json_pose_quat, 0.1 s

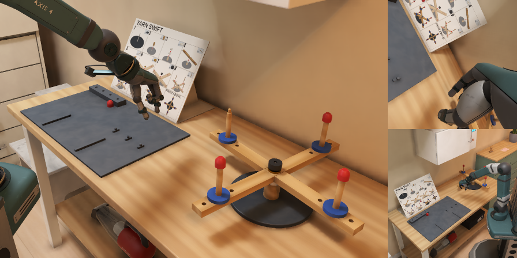R 368 -323 173, -12 -22 -97, 88 -47 0, 17, tips 15 24 124, 15 69 125, 7 43 74. Base. Camera -559 -531 655, 87 9 -49, 11 -99 1
{"arm": {"position": [0.368, -0.323, 0.173], "rotation": [0.064, 0.850, 0.512, -0.109], "gripper": 0.017, "thumb": [0.015, 0.024, 0.124], "index": [0.015, 0.069, 0.125], "middle": [0.007, 0.043, 0.074]}, "base": [0.000, 0.000, 0.000]}

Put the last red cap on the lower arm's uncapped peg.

{"arm": {"position": [0.402, -0.299, 0.163], "rotation": [0.087, 0.807, 0.572, -0.122], "middle": [0.006, 0.043, 0.074]}}
